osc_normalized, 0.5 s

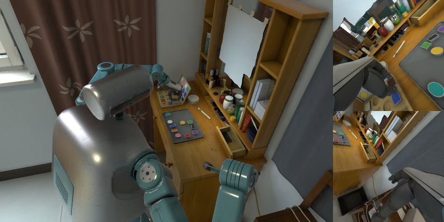R 332 -436 227, 0 0 -100, 100 0 0, 96, tips 15 -12 123, 21 106 124, 4 106 125. L 652 225 62, 0 0 -100, -88 48 0, 12, tips 15 -28 124, 15 -65 125, 6 -44 65. Base. Camera -105 -576 877, 50 58 -64, 76 -65 0

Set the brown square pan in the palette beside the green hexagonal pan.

[0.000, 0.000, 0.000, 0.000, 0.000, 0.000, -1.00, 0.000, 0.000, 0.000, 0.000, 0.000, 0.000, 0.000, 0.000, 0.000, 0.151, 0.556, -0.123, -0.007, 0.005, 0.034, 1.00, 0.000, 0.000, 0.000, 0.000, 0.000, 0.000, 0.000, -0.006, -0.008, 0.000, 0.000, 0.000]
